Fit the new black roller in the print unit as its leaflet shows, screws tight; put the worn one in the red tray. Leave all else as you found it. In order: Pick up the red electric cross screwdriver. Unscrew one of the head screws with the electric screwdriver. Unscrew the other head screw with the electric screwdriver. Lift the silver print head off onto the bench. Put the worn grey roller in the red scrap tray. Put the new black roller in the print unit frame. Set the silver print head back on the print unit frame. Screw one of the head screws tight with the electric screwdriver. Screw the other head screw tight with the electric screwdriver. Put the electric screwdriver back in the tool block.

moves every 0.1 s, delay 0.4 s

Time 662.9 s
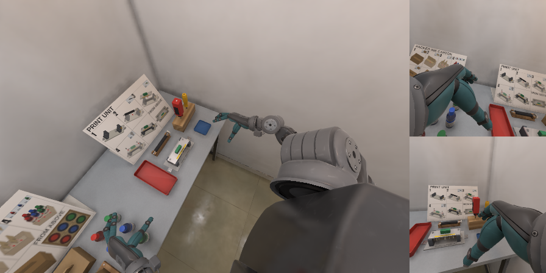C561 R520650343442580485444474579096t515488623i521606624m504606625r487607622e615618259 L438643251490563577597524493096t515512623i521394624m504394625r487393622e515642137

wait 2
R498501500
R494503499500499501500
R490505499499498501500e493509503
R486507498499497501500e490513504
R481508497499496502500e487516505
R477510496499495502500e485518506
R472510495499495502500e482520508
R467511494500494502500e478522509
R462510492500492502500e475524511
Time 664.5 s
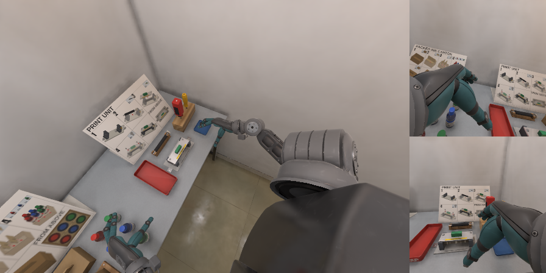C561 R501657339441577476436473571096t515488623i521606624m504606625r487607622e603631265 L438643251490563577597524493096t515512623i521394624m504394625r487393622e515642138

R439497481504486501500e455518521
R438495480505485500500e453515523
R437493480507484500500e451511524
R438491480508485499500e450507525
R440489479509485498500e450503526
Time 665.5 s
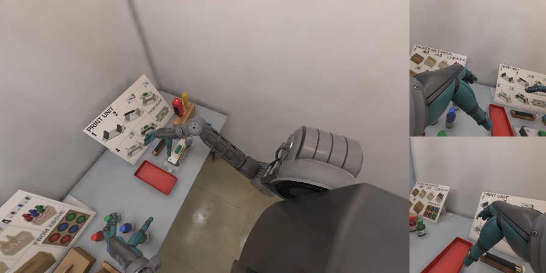C561 R442656321455581461411464528096t515488623i521606624m504606625r487607622e558649286 L438643251490563577597524493096t515512623i521394624m504394625r487393622e515642138

R461480493517491494500
R465479497518492494500
R469479500518493495500
R473479503518495495500
R476479506517496495500e470475518
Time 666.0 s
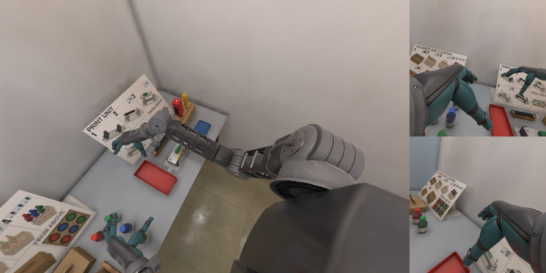C561 R417648314471592474405470499096t515488623i521606624m504606625r487607622e533643300 L438643251490562577597524493096t515512623i521394624m504394625r487393622e515642138

R479478509517498495500e474475518
R482478511516499496500e477476515
R485480510514499496500e480478512
R487481511513500497500e483479510
R490482512512500497500e486481508
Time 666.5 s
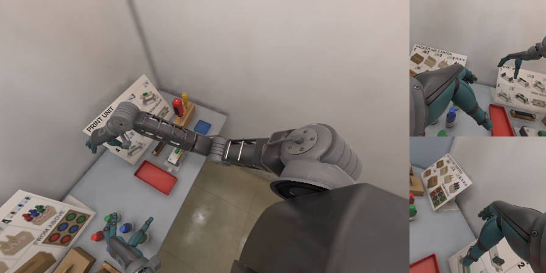C561 R402638315482598502403483480096t515488623i521606624m504606625r487607622e514631309 L438643251490563577597524493096t515512623i521394624m504394625r487393622e515642138

R492484510510500498500e489484507
R494487508508501498500
R496490506506501499500
R497493504504501499500
R499497502
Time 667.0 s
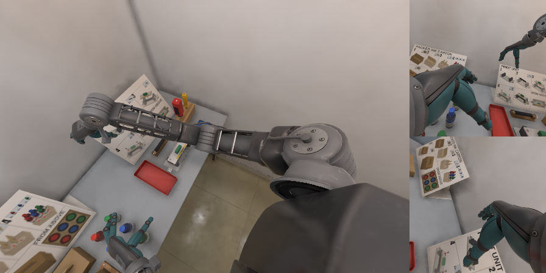C561 R395627322489596527403496477096t515488623i521606624m504606625r487607622e504620316 L438643251490562578597524493096t515512623i521394624m504394625r487393622e515642138

hold
R500500500
hold
hold
B500500498
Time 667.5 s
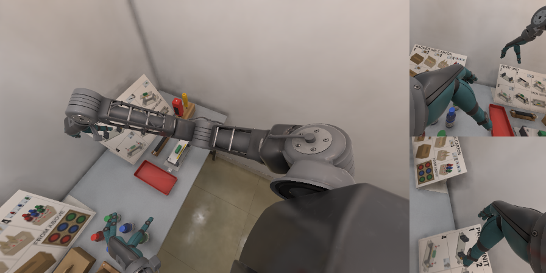C561 R393622325492593536403500478096t515488623i521606624m504606625r487607622e500615317 L438643251490563577597524493096t515512623i521394624m504394625r487393622e515642137

B500500489
B500500474
B500500458
B500500445
B500500435
B500500428
B500500424
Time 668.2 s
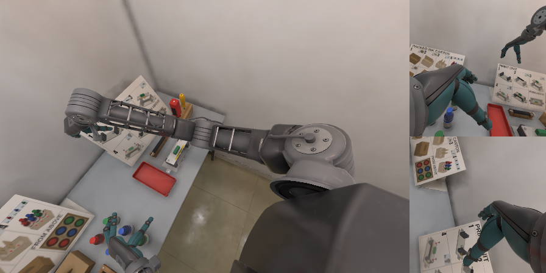C561 R394622327492593536402500479096t515488623i521606624m504606625r487607622e501615318 L438643252491563578597524492096t515512623i521394624m504394625r487393622e513642138

B500500425
R500500500 B500500429
B500500437
B500500448
B500500462
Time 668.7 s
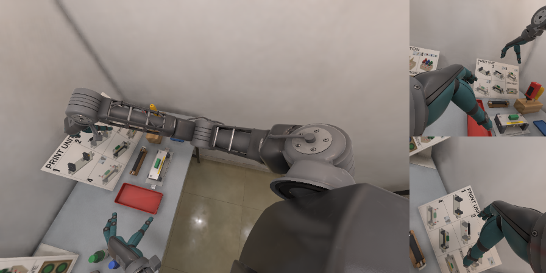C561 R397622333493593536402500481096t515488623i521606624m504606625r487607622e504615321 L439643257493563578597524490096t515512623i521394624m504394625r487393622e512642141

B500500478
hold
hold
hold
hold
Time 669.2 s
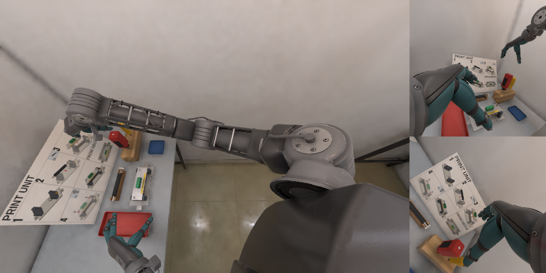C560 R397623326492593536402500480096t515488623i521606624m504606625r487607622e504616315 L440644250492563578597524491096t515512623i521394624m504394625r487393622e514643135

hold
R500502500 L500502500
R500507500e500507500 L500507500e500507500
R500516500e500516500 L500516500e500516500
R500524500e500523500 L500523500e500522500
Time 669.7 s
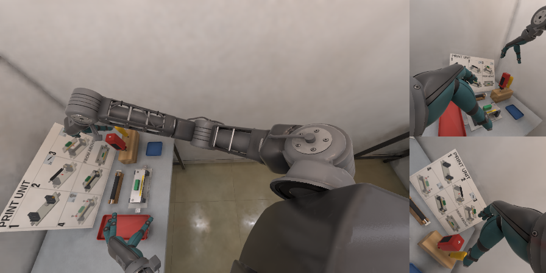C560 R395623324492593536402500479096t515488623i521606624m504606625r487607622e503616315 L440644249491563578597524492096t515512623i521394624m504394625r487393622e515643135

R500526500e501524500 L500525500e501522500
R500524500e501523500 L500524500e501521500
R500519500e500521500 L500520500e500521500
R500510500e498514501 L500511500e498517500
hold
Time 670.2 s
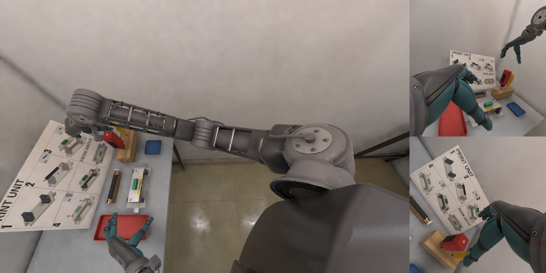C561 R392626324492593536402500478096t515488623i521606624m504606625r487607622e500617315 L437647249491563577597524493096t515512623i521394624m504394625r487393622e513644136

hold
hold
hold
R498511505t500502501i500498501m500498500r500498500e504499505 L494505489496500500500t500498501i500502501m500502500r500502500
R496522510t500512501i500488501m500488500r500488500e507499510 L488510478492501501500t500489501i500512501m500512500r500512500
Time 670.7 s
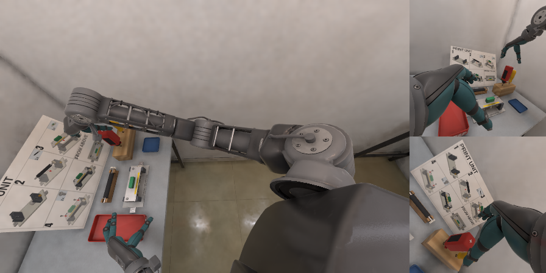C561 R393623324492593536403500478096t515488623i521606624m504606625r487607622e500616316 L438644250490562578597524493096t515512623i521394624m504394625r487393622e515643136

R496530513t500511501m500488500e508502509 L481515466489502501500r500512500
R498532513501500500500t500513500i500488500m500488500r500489500 L477519459487502501500t500488500i500511500m500512500r500512500
R499533511t500503500i500499500m500499500 L475519457485501501500t500495501i500501500m500501500r500505500
R500532508t500515501i500493501m500495500r500494500 L476519459485501501500t500483501i500508501m500505500r500503500
R500527505t500506500i500498500m500499500 L481515467488501501500t500494500i500503500m500502500
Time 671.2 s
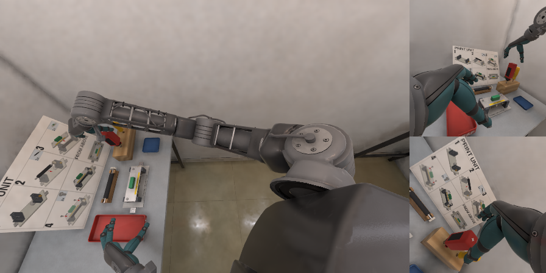C561 R389628324492593536403500477089t515495624i521597626m504599625r488599622e499615316 L433646241490568573597524491088t515505624i521403626m504401625r488400622e510641130

R500522502t501517499i500491500m500495500 L486511475492501501500t500486499i500508500m500505500r500501500
R500513500t500496499i500500499 L493506487t500507499i500498499m500501500
L497502496498500501500
Lm500499500
Ri500501500 L500500501500500500500
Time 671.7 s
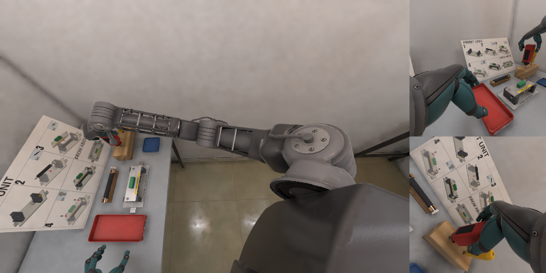C561 R391644331492593537403501478065t515510625i521588626m504591625r488589622e505619318 L423656223491582556596522483063t515489625i521412626m504409625r488408622e500633115

hold
Lt500501500
Rt500507500i500493500m500494500r500494500
Rt500513500i500488500m500488500r500488500
Rt500513500i500488500m500488500r500488500
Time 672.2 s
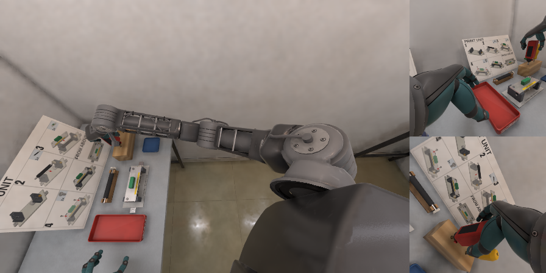C561 R391646331492592537403500478068t515506624i521588625m504589625r488589622e506620318 L422657221491584554596522482071t515496624i521410625m504410625r488409622e499631113

Rt500511500i500488500m500488500r500488500
Rt500509500i500490500m500489500r500490500
Rt500497500i500498500m500495500r500495500
Rt500499500i500499500m500500499r500495500
Rt501513497i500493498m500498498
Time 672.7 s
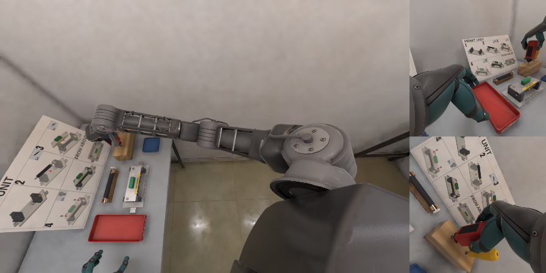C561 R391646331492592537403500478044t515518624i521576625m504577625r488577622e506620318 L422657221491584554596522482072t515497624i521410625m504410625r488409622e499631113

Rt502527494i500487497m500495498
Rt503534490i499483496m500491498r500495499
R500498500i499483496r500494498
R500487500t502532490i499481495m500489497
R500474500r501494498
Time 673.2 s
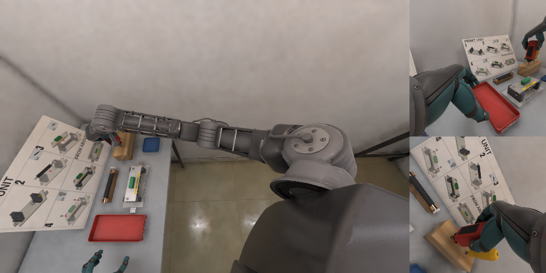C561 R391646331492592537403500478038t515518624i521572625m504571625r487569622e506620318 L422657221491584554596522482072t515497624i521410625m504410625r488409622e499631113

R498462501
R499458499t500532490m501491497
R502458490t500530491i500482495r500496499
R506462479t500529491i500483495
R511477464500501500500t499528492i500484496
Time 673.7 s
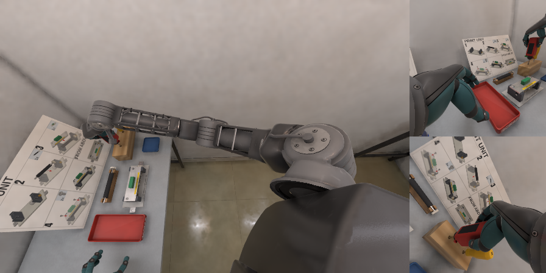C561 R389639329492592537403501477036t517520624i520572625m503570625r487568622e503618316 L420656219490584554596522482072t515497624i521410625m504410625r488409622e497630111

R515491453500502500500m500492497
R518500446499502500500t499527492e505511492
R518501445499502500500e504507496
R517501447500502499500e501505494
R517502446500502499500e498502496
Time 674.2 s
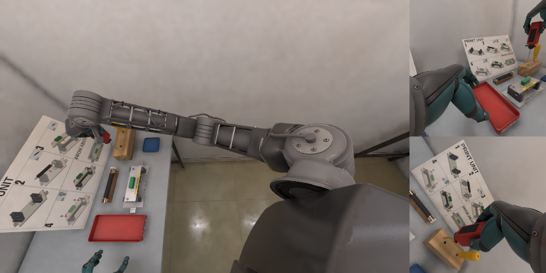C561 R395623321492592537402500478036t516520624i521572625m504570625r487568622e502615319 L422657221491584554596522482072t515497624i521410625m504410625r488409622e499631113

R517500445e495496499
R517500447500502500500e493495498
R517500448e490493495
R516502450499502500500e490494493
R513507464e495499493
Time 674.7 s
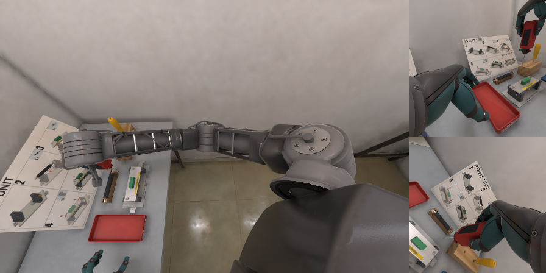C561 R404625292493593537402500482037t516520624i521572625m504570625r487568622e503620315 L422657221491584554596522482072t515497624i521410625m504410625r488409622e499631113

R509513480
R506515492
R503511498t498528492
R501506500
hold
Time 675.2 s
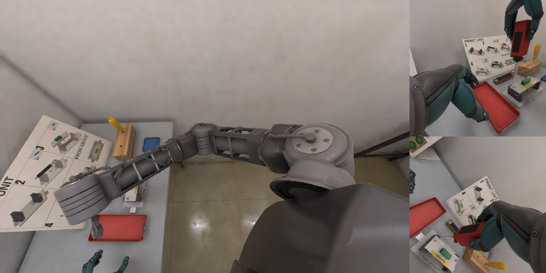C561 R412627270494593537401500485037t516520624i521572625m504570625r487568622e499617313 L422657221491584554596522482072t515497624i521410625m504410625r488409622e499631113

hold
hold
hold
R500499500
hold
hold
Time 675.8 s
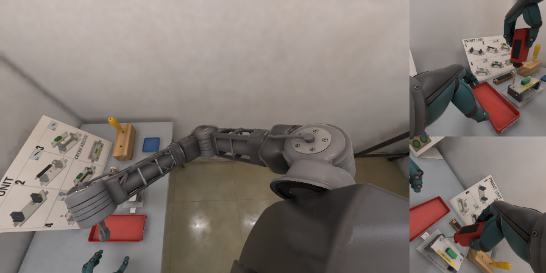C561 R413631268494593537401500485037t515520624i521572625m504570625r487569622e501620312 L422657221491584554596522482072t515497624i521410625m504410625r488409622e499631113

R500503499501501499500
R499507499502501498500
R499508499
R499507500
R500507501
R501507500
R501508500
hold
Rt502529492m501491498
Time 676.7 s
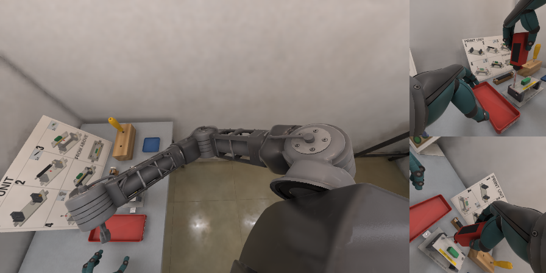C561 R413634268496592538401502486037t515520624i521572625m504570625r487569622e501620311 L422657221491584554596522482072t515497624i521410625m504410625r488409622e499631113

hold
Rt504530491
hold
hold
hold
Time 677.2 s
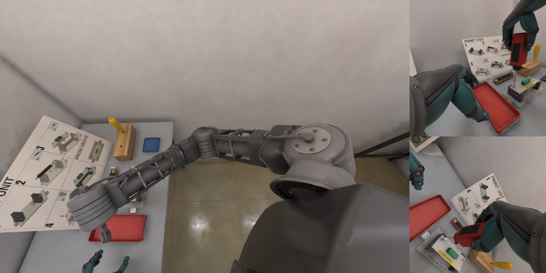C561 R413635268495592538401501486036t512519624i521571625m504570625r487570622e502621311 L422657221491584554596522482072t515497624i521410625m504410625r488409622e499631113

hold
hold
Rt504531491i500484496m501490497
hold
hold
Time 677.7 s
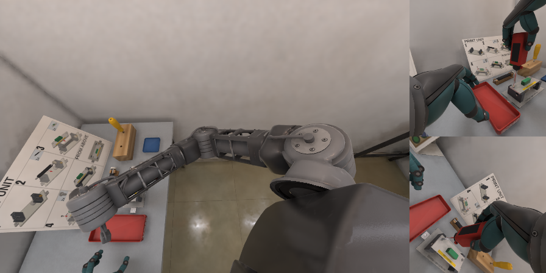C561 R413635268495592538401501486036t513520624i521571625m504571625r487570622e502621311 L422657221491584554596522482072t515497624i521410625m504410625r488409622e499631113

hold
hold
Rt505531491m500490497r501494498
hold
R503509501
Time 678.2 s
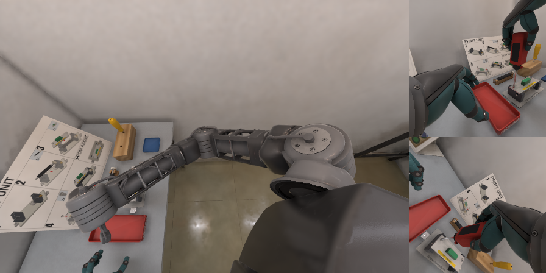C561 R412634268495592538401501486036t513520624i521571625m504570625r487570622e501620311 L422657221490584554596522482072t515497624i521410625m504410625r488409622e499631113

hold
R503509501
Rt506532491r500495499
hold
R503509501
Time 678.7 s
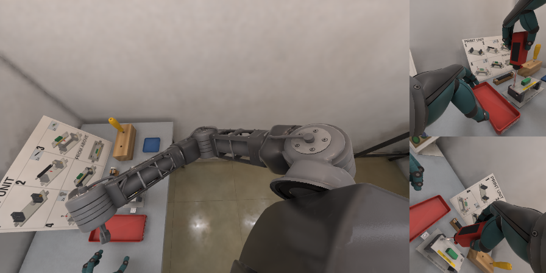C561 R413634268495592538401501486036t513520624i521571625m504570625r487569621e501620311 L422657221490584554596522482072t515497624i521410625m504410625r488409622e499631113

hold
hold
R503508501
hold
hold
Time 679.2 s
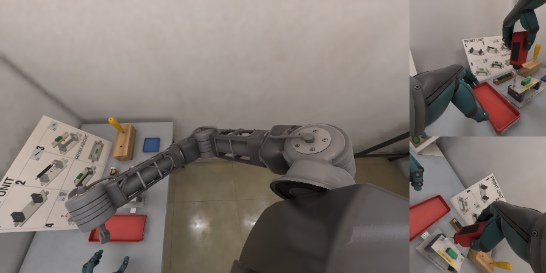C561 R413634268495592538401501486036t514520624i521571625m504570625r487569621e501620311 L422657221490584554596522482072t515497624i521410625m504410625r488409622e499631113

hold
hold
hold
hold
hold
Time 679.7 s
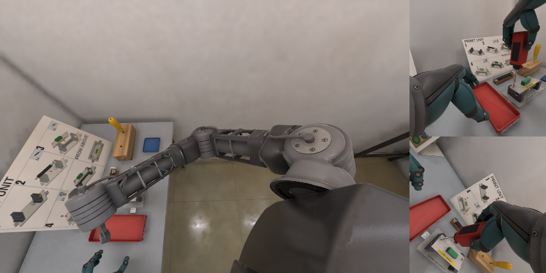C561 R413634268495592538401501486036t515519624i521571625m504570625r487569621e501620311 L422657221491584554596522482072t515497624i521410625m504410625r488409622e499631113

R502507500
R502501500
R502494501
R501486501
R499478504t501531491m500491497r501496499 L500499500
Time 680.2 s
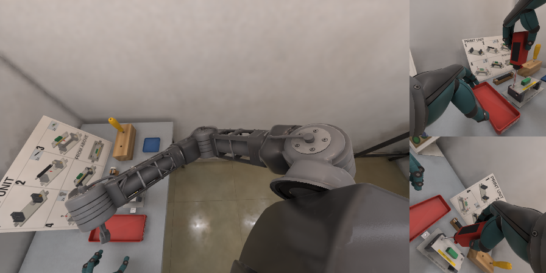C561 R413634268495592538401501486036t515519624i521571625m504570625r487569621e501620311 L422657221491584554596522482072t515497624i521410625m504410625r488409622e499631113

R498479518t500530491
R497485535t499529492
R497491550
R496495554t499528492i499484496m501492497r500497499
R496499554
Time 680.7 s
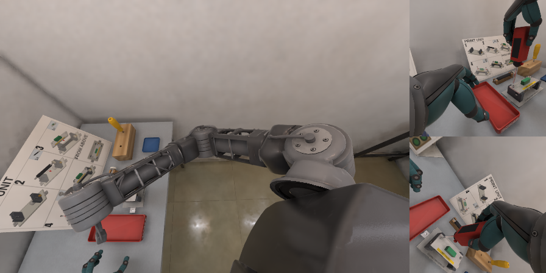C561 R411628266496592538401502485036t518520624i521572625m504570625r487568621e497617309 L420656219490584554596522482072t515497624i521410625m504410625r488409622e497630111

R497501550t499527493m500492498
R499507536
R501513521
R503515508i500485496
R503511502t499527492e506502504
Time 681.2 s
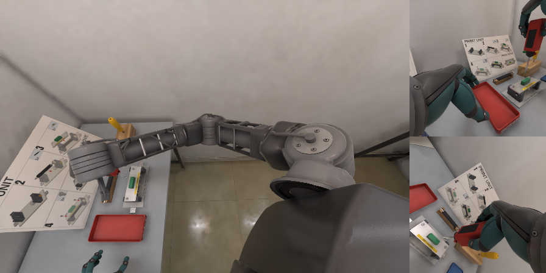C561 R412625292496592538401502485036t517520624i521572625m504570625r488568621e506616323 L422657221491584554596522482072t515497624i521410625m504410625r488409622e499631113

R501506500t499527493
Ri500486497r500497500
hold
hold
Rt499527492i499485496m501492497r501495499
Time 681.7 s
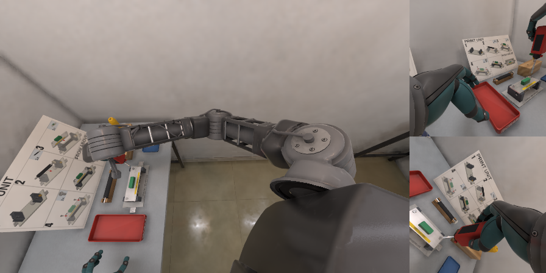C561 R410629300496592538401502485037t516519624i521572625m504570625r488568621e510616326 L420656219490584554596522482072t515497624i521410625m504410625r488409622e497630111

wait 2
R500502499500499499500 Lt500488500i500513500m500512500r500512500
R500505498500498499500t499529492i500484496m500491497
R500507498 Lt500488500i500513500m500512500r500512500
R500506499 Lt500490500i500511500m500512500r500512500
R500505500 Lt500491500i500505500m500505500r500505500
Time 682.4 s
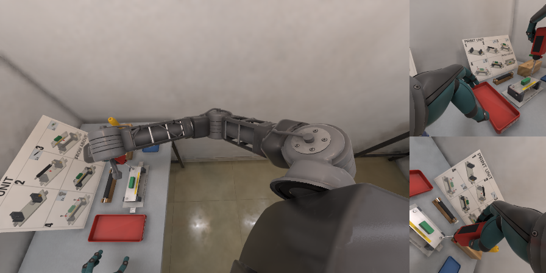C561 R412631303496592538401502486037t516519624i521572625m504570625r488568622e512617328 L422657221491584554596522482072t515497624i521410625m504410625r488409622e499631113

R500506500 Lt500493500i500505500m500505500r500505500
R500508500t499528492i499485496 Lt500497500m500503500r500503500
R501510499 Li500501500m500502500
Lt501491498i500506499m500504499
Lt500496499i500502499m500502499
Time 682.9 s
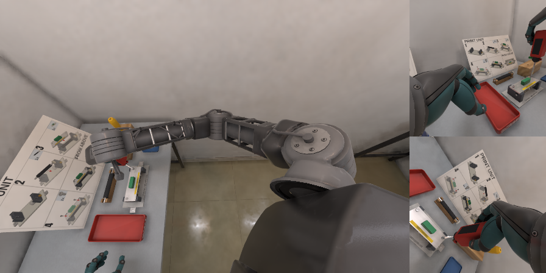C561 R412633302496592538401502484036t515519624i521571625m504570625r488568622e513618328 L422657221491584554596522482037t515480625i521429625m504428626r488427622e499631113

R503509500t504531491r500494498 Lt500501500i500499500m500501500
Rt504532491 Lt499504501i500497501m500499501
hold
Rt505532491i500485497 Lm500499500
hold
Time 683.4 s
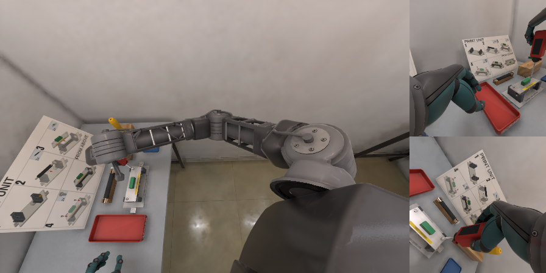C561 R412634302495592538401502484036t512519624i520570625m504570625r488569622e513618327 L422657221490584554596522482024t516472623i521434625m504432625r488430622e499631113

hold
hold
Rt505531491i500486496r501495499
hold
Rt505530492i500486497
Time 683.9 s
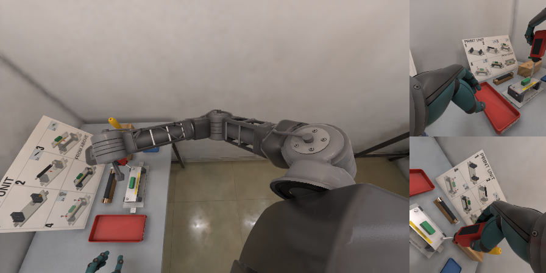C561 R412634302495592538401502484036t513519624i520571625m504570625r487569622e513618327 L422657221490584554596522482030t515476624i521431626m504431625r488430622e499631113

hold
hold
hold
hold
hold
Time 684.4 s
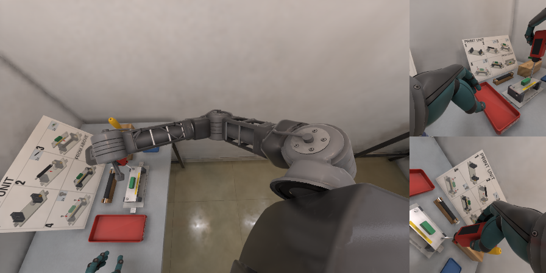C561 R412634302495592538401502484036t513519624i520571625m504570625r488569622e513618327 L422657221490584554596522482030t515476624i521431626m504430625r488430622e499631113

hold
hold
R502508500
Rt505529492
R503508500
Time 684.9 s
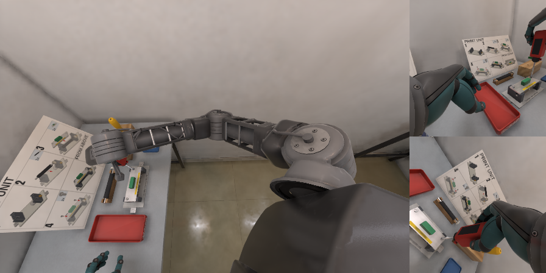C561 R412634302495592538401502484036t513519624i520571625m504570625r488569622e513618327 L422657221490584554596522482030t515476624i521431626m504430625r488430622e499631113

hold
hold
R502507500
hold
hold
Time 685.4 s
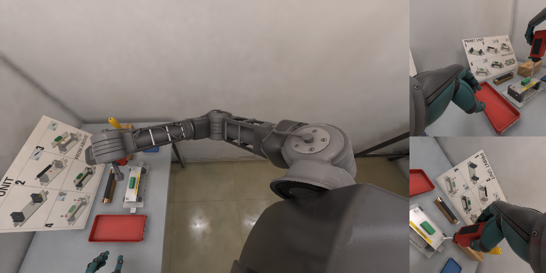C561 R412634302495592538401502484036t514519624i520571625m504570625r488569622e513618327 L422657221491584554596522482030t515476624i521431626m504430625r488430622e499631113

L501501502
L499502512498499500500e493510514
L498503526495498499500e488521530
L496504541493496499500e485531550
L496505551492496499500e483533564
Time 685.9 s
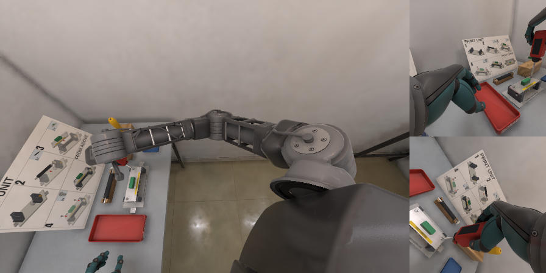C561 R412634302496592538401502484036t514519624i520571625m504570625r488569622e513618327 L422657221491584554596522482030t515476624i521431626m504430625r488430622e499631113

L496505556492496499500e482529570
R502505500 L495505557491495498500e482522572
R502500500 L495505557491495498500e480513571
R502493500 L496505557491496499500e467503562
R501484501 L496505556491496499500e455493554
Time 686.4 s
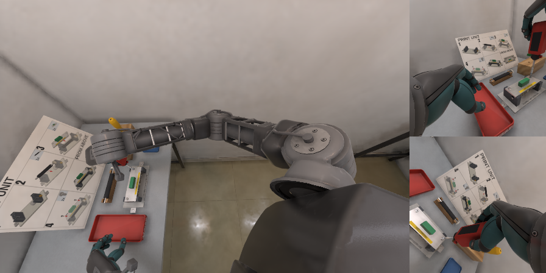C561 R412634302496592538401502484036t515519624i520571625m504570625r488569622e513618327 L420659236489588546597520485030t515476624i521431626m504430625r488430622e493642131

R498476503500501501500 L493505555491495499500e449484552
R494477518498504505500 L493505555491495499500e454478554
R491482534497508510500 L494506551492496499500e470479554
R490489546496511512500t499528492i500485496m501492497r500497499 L497510538494497499500e489485542
R489493549495512513500 L499513523497498499500
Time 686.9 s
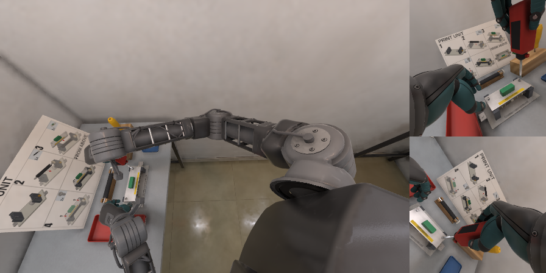C561 R410630300496592538401503484036t517519624i520572626m504570625r488567622e510616326 L415661262489595531598515491030t515476624i521431626m504430625r488430622e476646163

R488496549495512514500 L499510509
R489497546495512514500 L499504502500500500500
R491497538496510511500
R493498527498507508500 L500500500
R496498514
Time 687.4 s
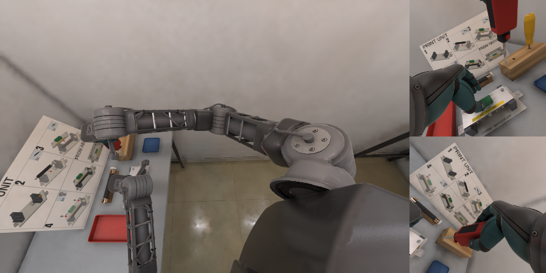C561 R405622316487593534401487498036t517519624i521572626m504570625r488568621e514614330 L413665284489598518599512496030t515476624i521431626m504430625r488430622e463638186

R499499505500501502500
Rt499529492
hold
hold
R502499490501498497500t499528492 L500499487
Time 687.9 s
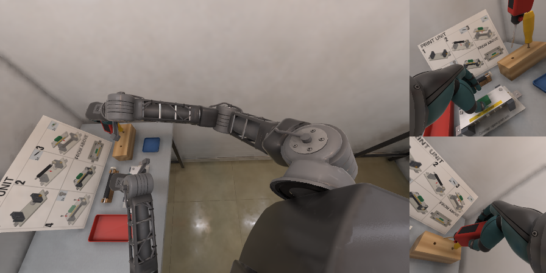C561 R403622336476592531405471514036t517519624i521571626m504570625r488568621e521617334 L415667287489598518599512496030t515476624i521431626m504430625r488430622e465639189

R504500479502495494500 L501497474
R506501465503491491500 L501496461
R508503459503489489500 L501496458
R509502456504488488500 L501496463
R509503456504488487500 L501497472e499503474
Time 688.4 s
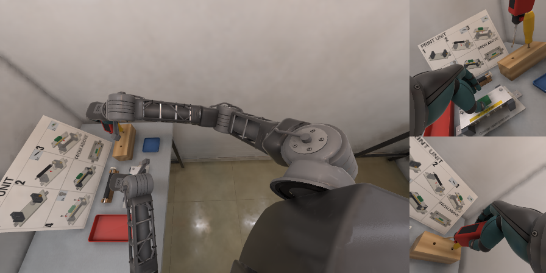C561 R403622335477592531405471513037t516519624i521571626m504570625r488568621e521617333 L415667286489598518599512496030t515476624i521431626m504430625r488430622e465639187

R509503457504488487500 L500498485
R508504461503490489500
R507508473502493492500
R506513486501496496500
R504513496
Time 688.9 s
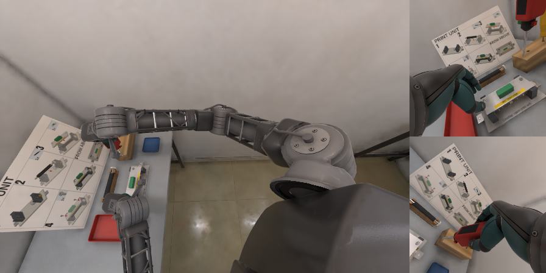C561 R406623312488593534401490493037t516519624i521571626m504570625r488568622e513615329 L414664265489598518599512496030t515476624i521431626m504430625r488430622e465642168

R503511499
R501505500t498528492
R500502500
hold
hold
